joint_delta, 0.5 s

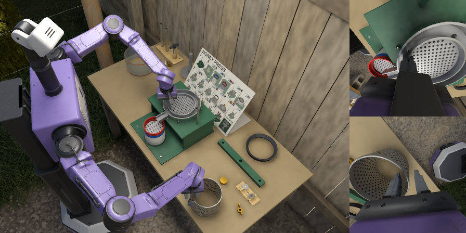R joints 88 72 72 97 -70 -82 -28, 480 -402 118, 0 0 -100, -98 21 0, 36. L joints 106 21 56 90 85 74 -62, 518 79 167, 1 0 -100, 98 -21 1, 4. Torso joints 725. Base. Camera 272 -870 1394, 17 57 -80, 95 -30 -1

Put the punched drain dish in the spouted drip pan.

R501501500501501499501468 L499499499499499499500515 B500500500
